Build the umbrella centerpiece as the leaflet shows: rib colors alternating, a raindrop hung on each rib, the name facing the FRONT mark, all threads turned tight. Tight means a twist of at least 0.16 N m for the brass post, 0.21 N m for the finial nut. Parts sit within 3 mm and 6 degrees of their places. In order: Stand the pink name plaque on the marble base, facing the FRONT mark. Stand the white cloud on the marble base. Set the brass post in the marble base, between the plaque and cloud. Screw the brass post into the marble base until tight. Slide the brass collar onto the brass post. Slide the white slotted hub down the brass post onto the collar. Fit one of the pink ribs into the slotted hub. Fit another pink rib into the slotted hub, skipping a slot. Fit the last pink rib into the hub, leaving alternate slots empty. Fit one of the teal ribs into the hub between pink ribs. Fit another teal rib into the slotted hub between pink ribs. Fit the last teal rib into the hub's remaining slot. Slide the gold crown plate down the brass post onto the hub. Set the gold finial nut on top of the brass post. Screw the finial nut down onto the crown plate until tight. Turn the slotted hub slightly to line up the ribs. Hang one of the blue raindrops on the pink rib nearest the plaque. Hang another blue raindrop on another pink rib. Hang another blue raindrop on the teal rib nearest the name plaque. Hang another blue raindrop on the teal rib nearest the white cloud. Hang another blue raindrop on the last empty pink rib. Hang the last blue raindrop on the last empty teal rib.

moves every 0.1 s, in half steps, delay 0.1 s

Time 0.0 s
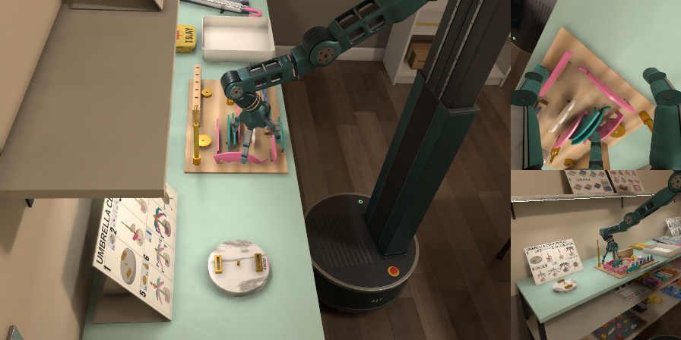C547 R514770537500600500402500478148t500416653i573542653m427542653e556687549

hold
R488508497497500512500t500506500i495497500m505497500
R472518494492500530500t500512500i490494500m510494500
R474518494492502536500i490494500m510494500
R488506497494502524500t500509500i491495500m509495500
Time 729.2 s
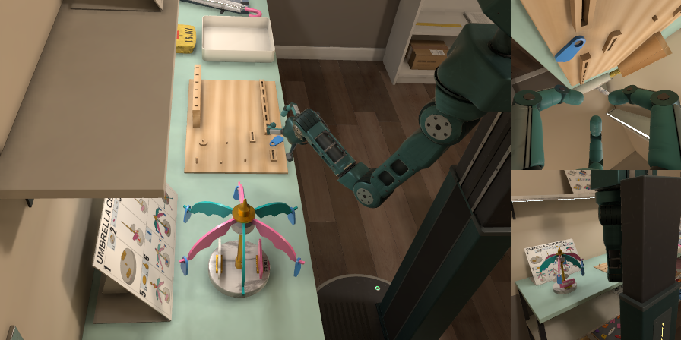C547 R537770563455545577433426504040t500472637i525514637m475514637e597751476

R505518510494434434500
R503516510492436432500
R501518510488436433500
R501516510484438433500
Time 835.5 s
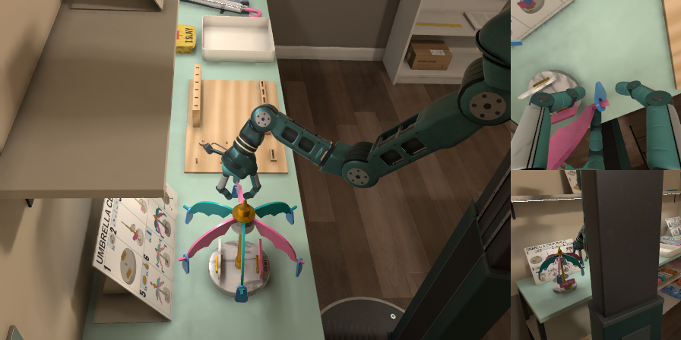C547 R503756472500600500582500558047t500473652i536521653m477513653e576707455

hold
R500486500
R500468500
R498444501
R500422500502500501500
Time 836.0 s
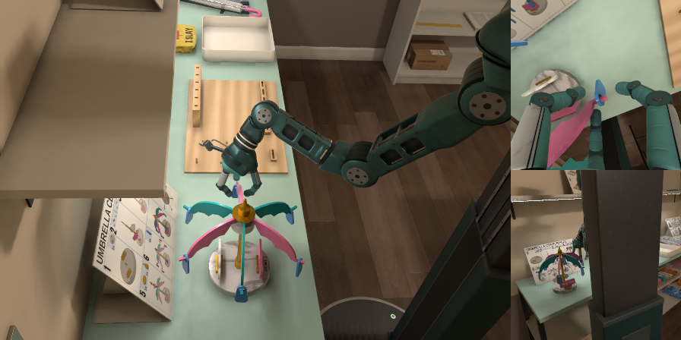C547 R503752472500600500582500558047t500473652i536521653m477514653e576707455

R499400498508500514500
R502386493512498528500
R503376482518496540500
R500372473522492546500
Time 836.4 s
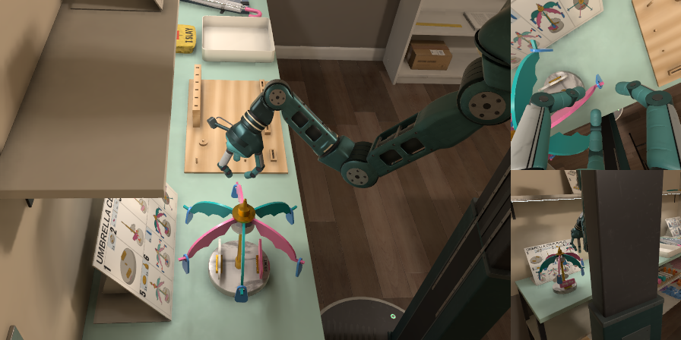C547 R502731472487599506581507559047t500473653i536521653m477514653e576707454

R495380454522484546500
R489390434521476542500
R486410412519468534500
R488430395516464525500
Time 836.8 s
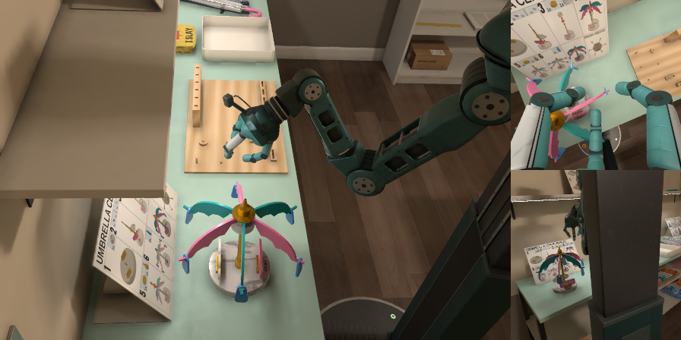C547 R501706462455588517568521570047t500473653i537521653m477514653e579709450

R491456379513460515500
R495476372511456509500
R502498368510454505500
R509510370508454500500
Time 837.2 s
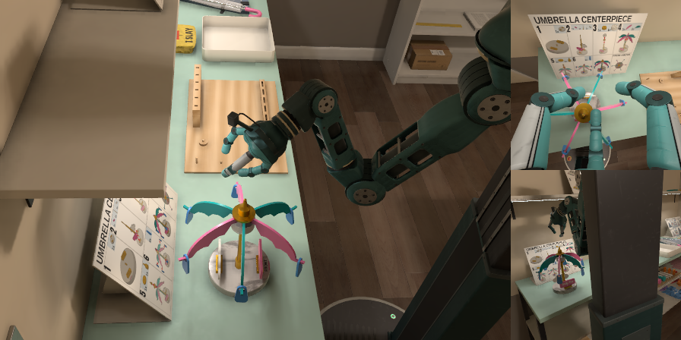C547 R499698437442581510543519588047t500473653i537521653m477514653e576709442

R517528376508456493500
R520544384509456487500
R523570395506460479500
R521588410505466469500
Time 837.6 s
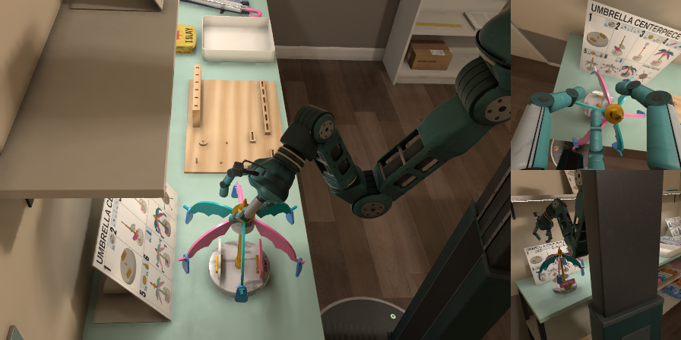C547 R502705411446584498514512598047t500473653i537521653m477514653e577710434

R519606432507474460500
R512616450507480454500
R507616469508488450500
R501606483508494450500
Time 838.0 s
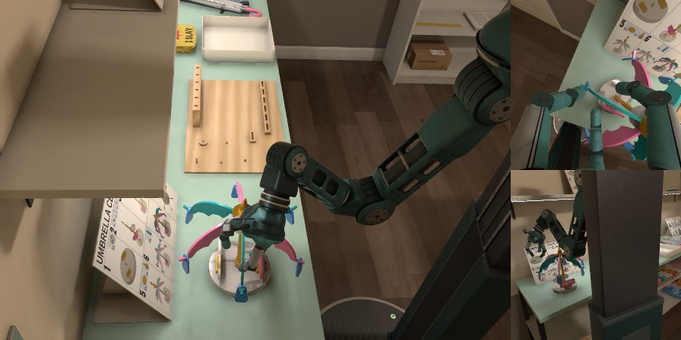C547 R506728398473596496499504600047t500473653i537521653m477514653e577710428

R500578494508498458500
R499550498506498471500
R500522500502500485500
hold
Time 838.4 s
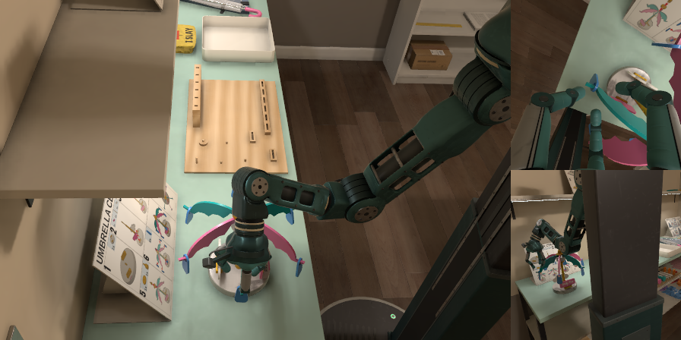C547 R507742396500600501498499600047t500473653i537521653m477514653e569705426

hold
hold
Rt500487500i491495500
Rt500485500i488493500
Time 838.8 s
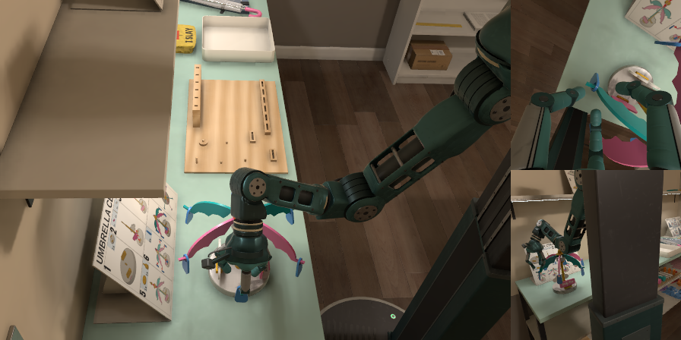C547 R507742397500600500498500600047t500473653i536521653m477514653e569704426

R500502500t500487500i488493500
hold
hold
hold
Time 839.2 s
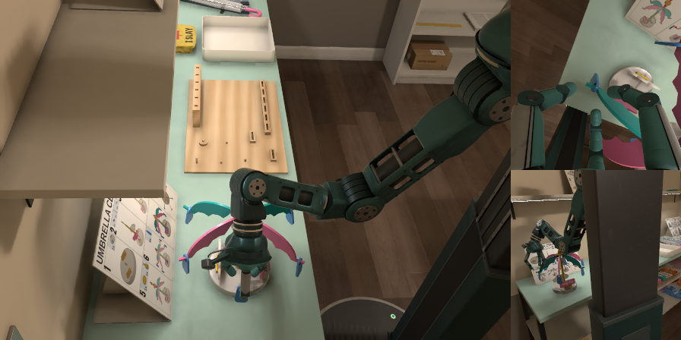C547 R507743397500600500498500600048t500458653i524514653m477514653e569704426

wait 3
R497508503
R495516506500502500500
R497520505
R501522502
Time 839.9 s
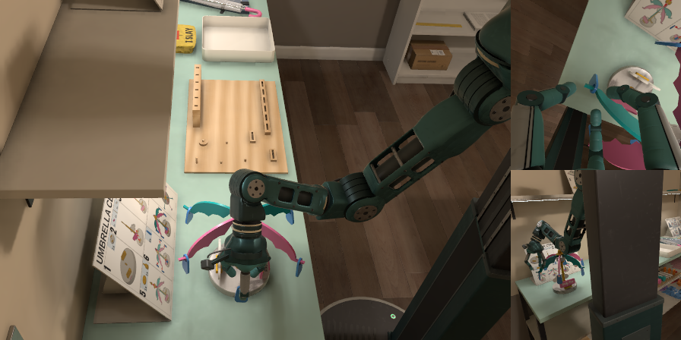C547 R507744397500600500499500600047t500458653i524514653m477514653e569705426

R500528500
R500536500
R500540500
R500538500
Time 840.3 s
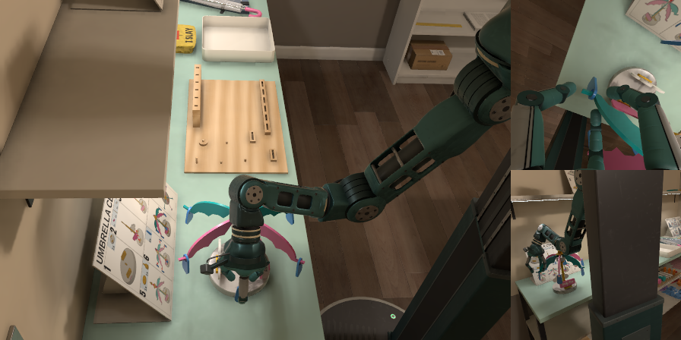C547 R507750397500600500499500600047t500458653i524514653m477514653e570705427

R500530500
R500520500
R500510500
hold
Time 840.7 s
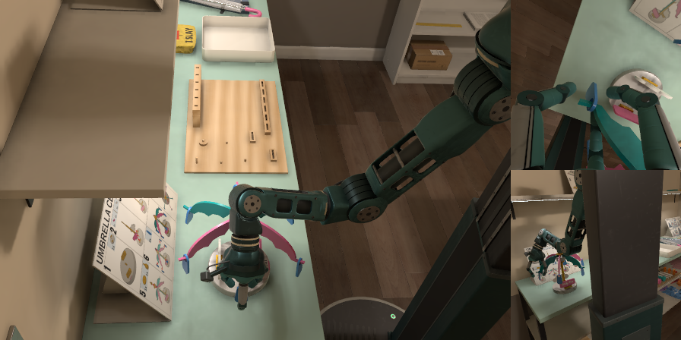C547 R507756397500600500499500600047t500458653i524514653m477514653e571706427

hold
hold
Ri492496501m508495501
hold
Ri492495501m509495501
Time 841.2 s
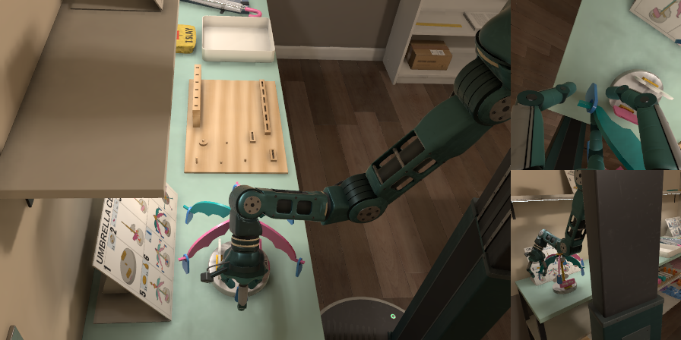C547 R507757397500600500499500600043t500458653i521512653m479512653e571706427

Ri491495499m508495499
hold
hold
hold
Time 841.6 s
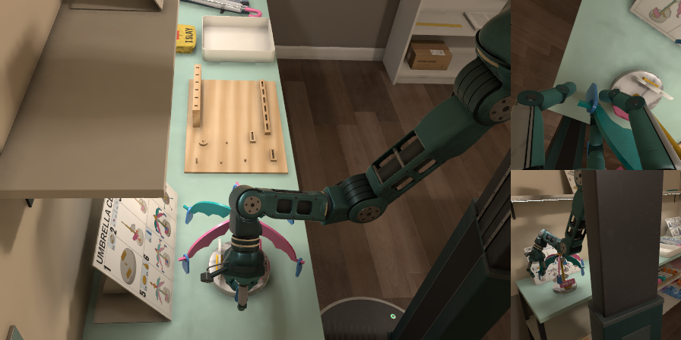C547 R507757397500600500499500600029t500458653i512507653m488507653e571706427

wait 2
R499500498
R500500494
R500500494
R500500494
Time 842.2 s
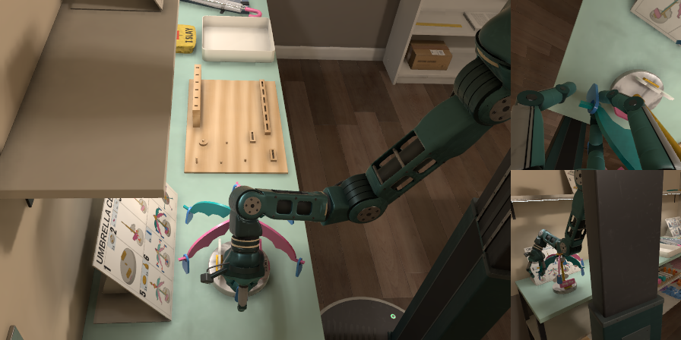C547 R507757397500600500499500600028t500458653i510506653m489506653e571706427

R501498496
R500498494
R500496494
R500496494
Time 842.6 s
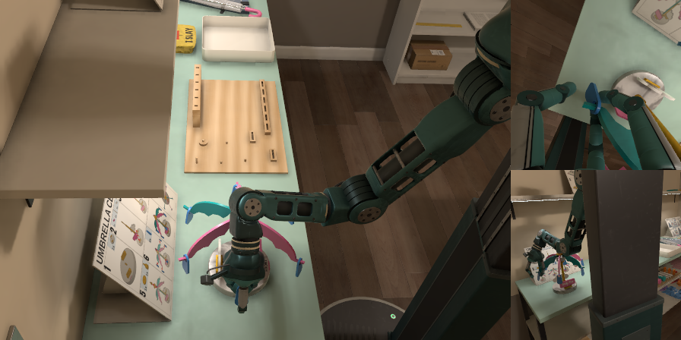C547 R507756395500600500499500600028t500458653i510506653m489506653e571706426

R500496494
R500498494
R499498496
hold
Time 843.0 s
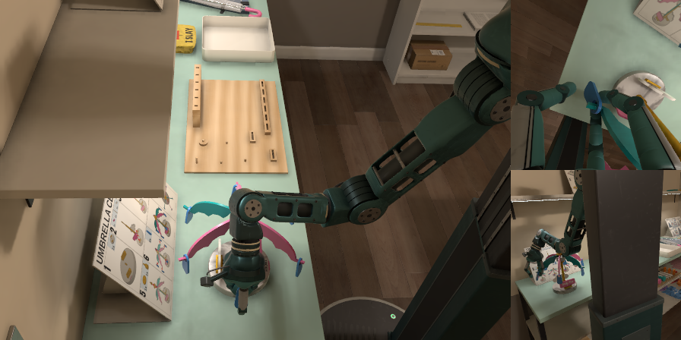C547 R507756394500600500499500600028t500458653i510506653m489506653e571706426

R499500502
R499500504
R500500508
R500500508
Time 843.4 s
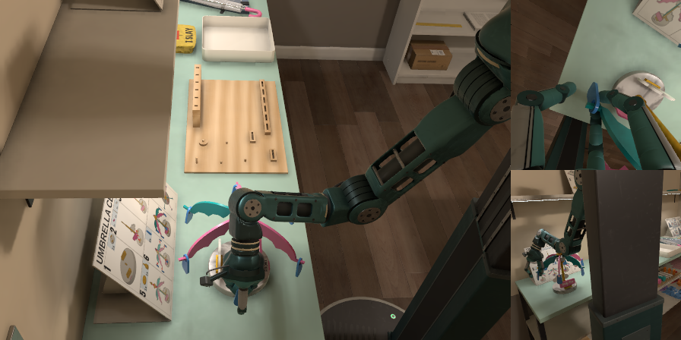C547 R507756395500600500499500600028t500458653i510506653m489506653e571706426

R502502506
hold
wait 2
R499500498
R499500496
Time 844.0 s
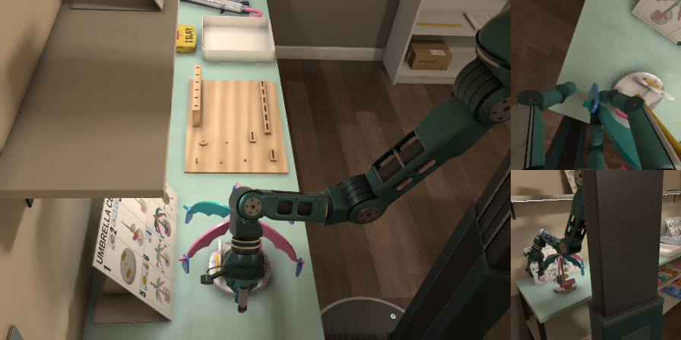C547 R507756396500600500499500600028t500458653i510506653m489506653e571706426

R498500494
R500500494
R500498492
R500498494
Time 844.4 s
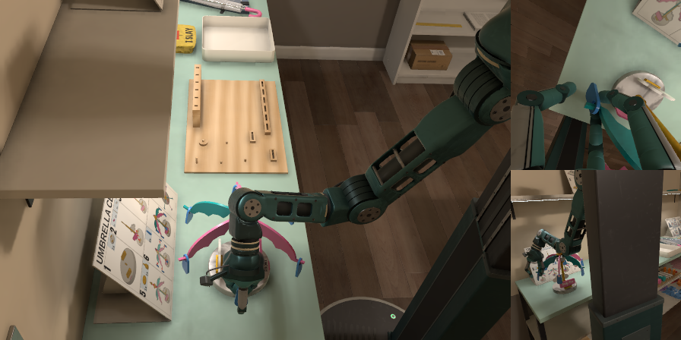C547 R507756395500600500499500600028t500458653i510506653m489506653e571706426

R499498496
hold
hold
hold
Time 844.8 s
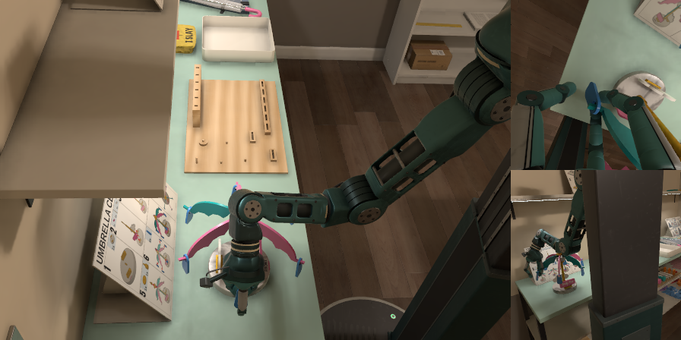C547 R507756394500600500499500600028t500458653i510506653m489506653e570705425

R501500502
R499500504
R500500508
R500500508
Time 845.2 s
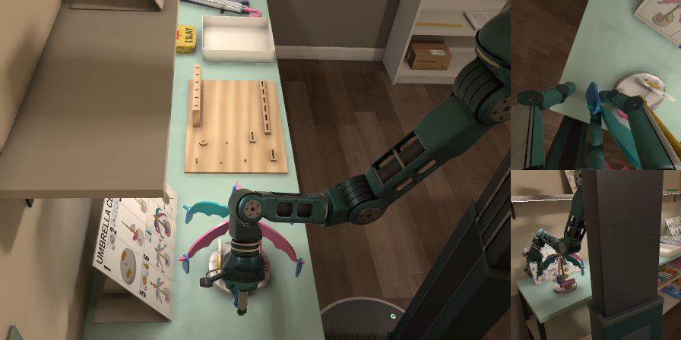C547 R507756394500600500499500600028t500458653i510506653m489506653e570706426

R500500506
hold
hold
hold
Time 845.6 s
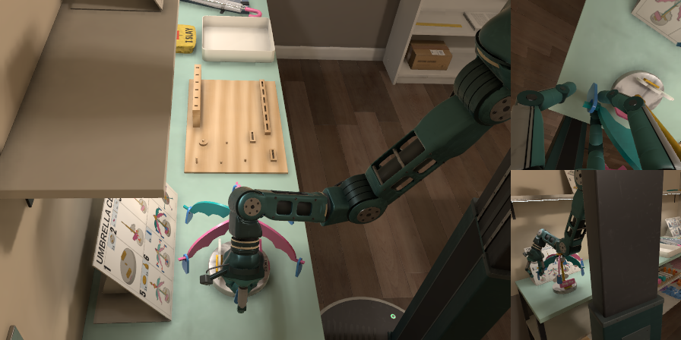C547 R506756395500600500499500600028t500458653i510506653m489506653e571706426

Ri508505499m492505499
hold
Ri508505499m492505499
Ri509505501m492505501
hold
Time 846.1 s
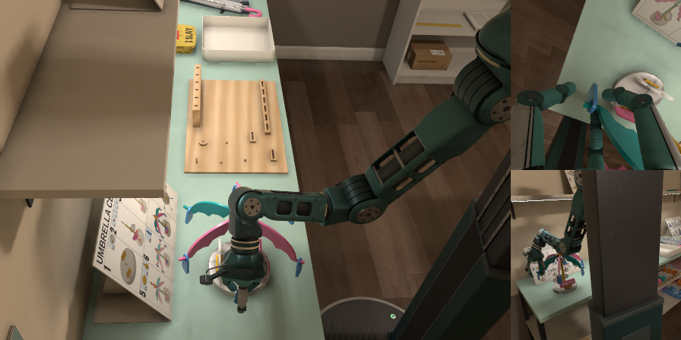C547 R506756395500600500499500600039t500458653i518510651m481511652e570706426

hold
Rm498501500
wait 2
R500488500
R500472500
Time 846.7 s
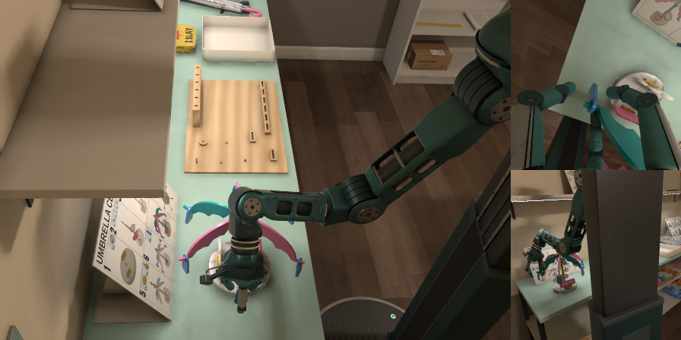C547 R506756395500600500499500600048t500458653i523514653m476514653e570706426

R500446500
R500426500
R496404501500502500500
R489396505500510500500
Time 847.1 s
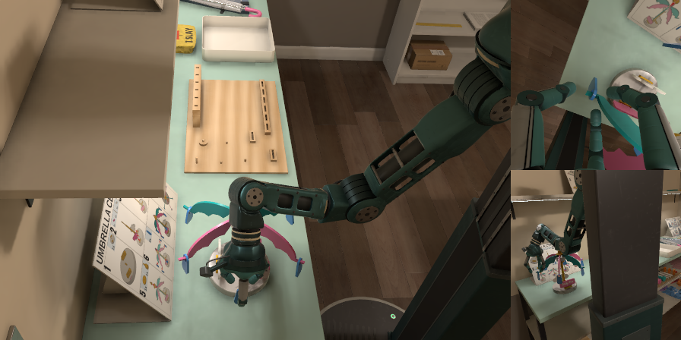C547 R506746395500600500499500600048t500458653i523514653m476514653e569705426

R461402518502534499500
R434424532501560498500
R413458545499578498500
R407490551500584500500
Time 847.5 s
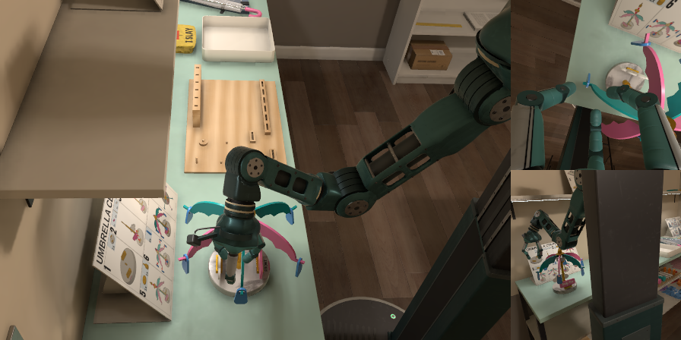C547 R499727399500600500521499598048t500458653i524514653m476514653e561699426

R405518560501586502500
R411538560501582502500
R430562552501566502500
R453576537503546503500
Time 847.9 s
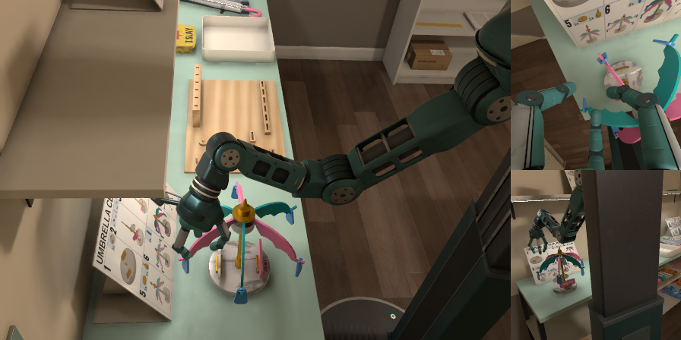C547 R481729410501600499572499569048t500458653i524514653m476514653e555693429

R475570520503526503500
R490548507
R499524502
R502510501
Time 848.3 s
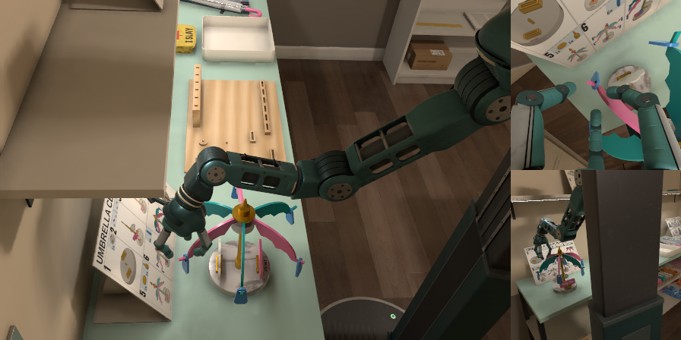C547 R474741415501600500586499551048t500458653i524514653m476514653e554692430

hold
hold
R501506502500502500500
R501512502500504500500
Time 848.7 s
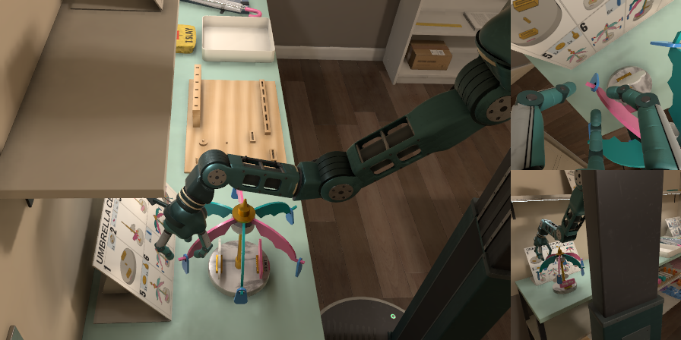C547 R474742415500600500586500552048t500458653i524514653m476514653e554692430

R503516503500506500500
R503514503
R503514503498502501500
R501514502
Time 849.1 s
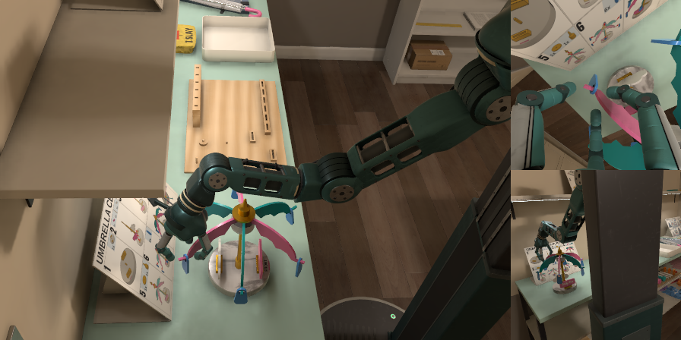C547 R474745416500600500587500549048t500458653i524514653m476514653e555693430

R500524500
R500534500
R500540500
R500538500
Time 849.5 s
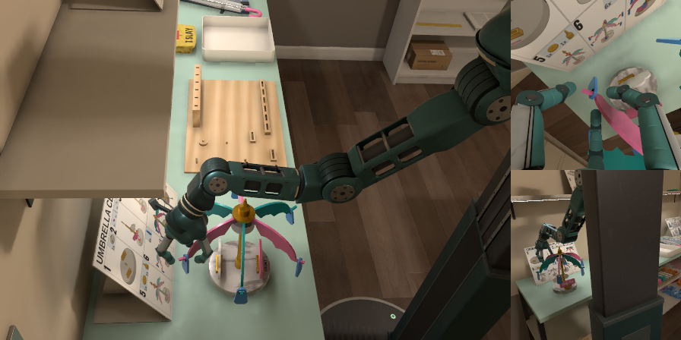C547 R474750416500600500587500549048t500458653i524514653m476514653e556694430

R500530500
R500520500
R500510500
hold
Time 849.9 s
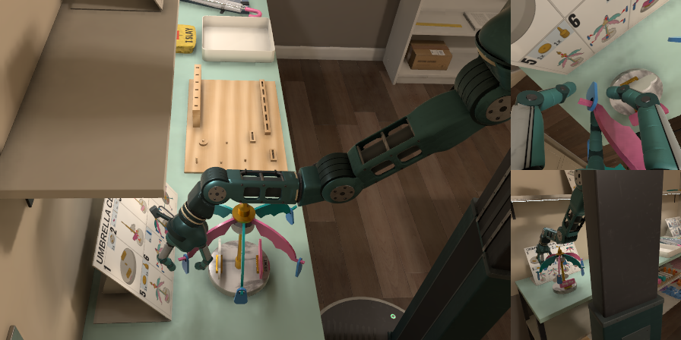C547 R474756416500600500587500549048t500458653i524514653m476514653e556694430

hold
R500500500i491495500m508495500
Ri492496502m508496502
Ri492495501m508495501
Ri492495499m509495499
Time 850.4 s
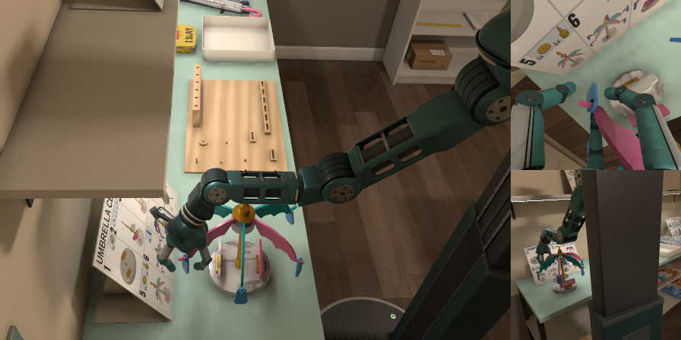C547 R474757416500600500587500549040t500458653i519511653m481511653e555694430

hold
hold
hold
hold
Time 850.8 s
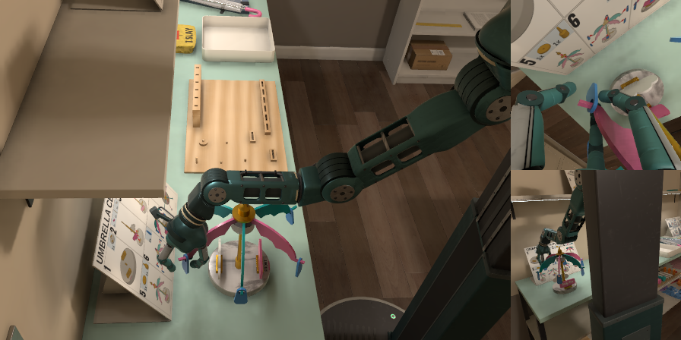C547 R474757416500600500587500549028t500458653i511506653m489506652e555694430

hold
R498500499
R495500497
R493500498
R495500497
R495498497
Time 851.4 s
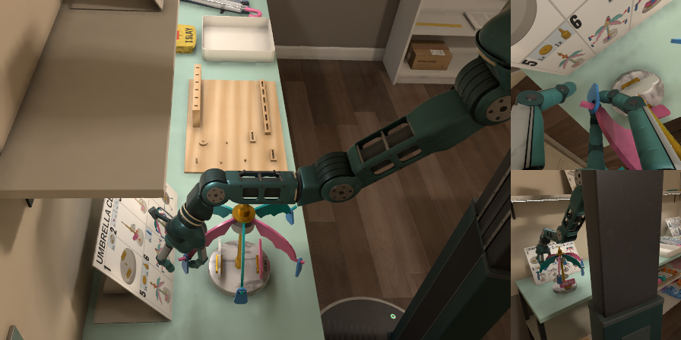C547 R474757415500600500587500549028t500458653i511506652m489506652e555693430

R495496497
R493496498
R494498495
R493496496
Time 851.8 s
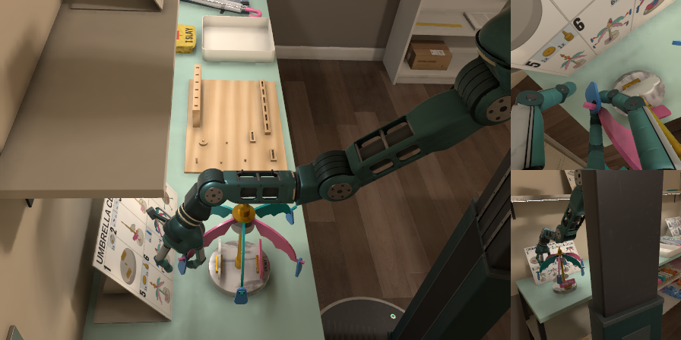C547 R473756415500600500587500549028t500458653i511506653m489506652e553691430

R495498497
hold
hold
hold
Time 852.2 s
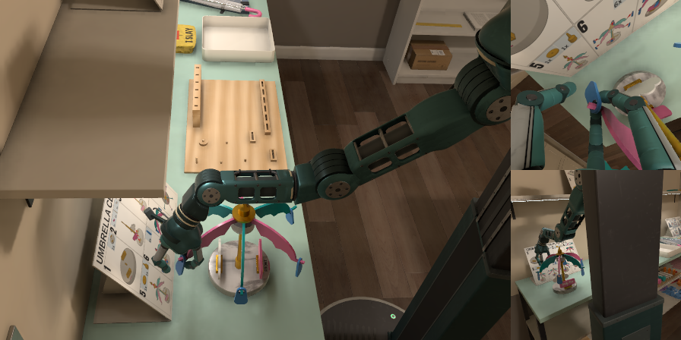C547 R471756414500600500587500549028t500458653i511506653m489506652e552690429

hold
R502500501
R503500503
R505500503
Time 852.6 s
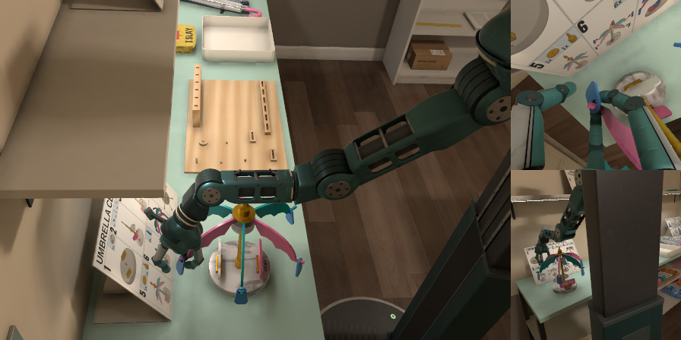C547 R472756414500600500587500549028t500458653i511506652m489506652e552690429

hold
R505502503
R505500503
hold
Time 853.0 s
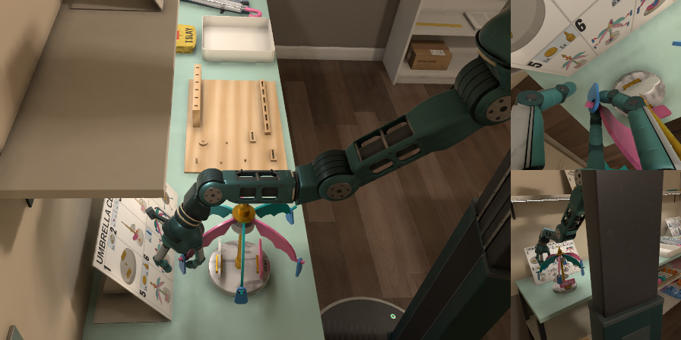C547 R472756415500600500587500549028t500458653i511506652m489506652e553691430

hold
hold
Ri508505499m492505499
hold
Ri509505500m491505500
